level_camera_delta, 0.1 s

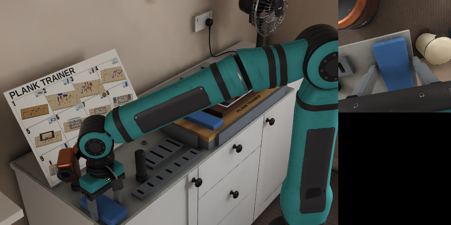R -187 758 811, 0 100 0, -66 0 -75, 71. Camera 792, -1 50 86, 100 3 0

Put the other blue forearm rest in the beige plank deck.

R500500500500500500456
